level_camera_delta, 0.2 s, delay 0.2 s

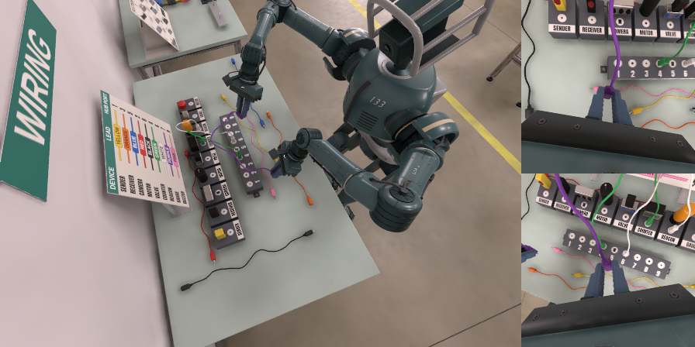R -103 708 635, -26 91 -32, -77 0 64, 15. L 16 792 427, -47 88 -5, -12 0 99, 15. Base. Camera 1740, -4 88 47, 100 5 0

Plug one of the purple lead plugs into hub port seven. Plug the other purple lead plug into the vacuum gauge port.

R480526488483519517485 L475490520495473523485 B500500500
